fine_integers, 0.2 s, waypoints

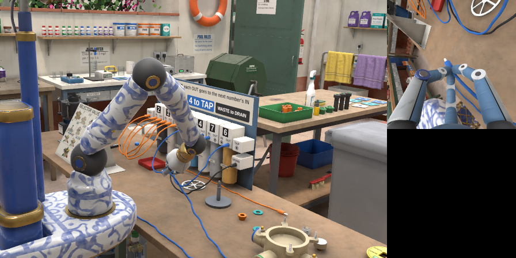R 414 66 159, 10 75 -65, -9 -64 -76, 4, tips 0 -8 145, 10 4 146, -10 4 146. Base. Camera -477 -1169 741, 61 75 -26, 78 -62 4
41377,6612,15904,-22703,1609,-700,359,0,-843,14454,985,382,14597,-971,368,14621,0,0,0

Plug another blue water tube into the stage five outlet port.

47213,15278,21207,-22676,4281,-1865,0,0,-685,14381,318,146,14253,-310,212,14306,-12,57,0
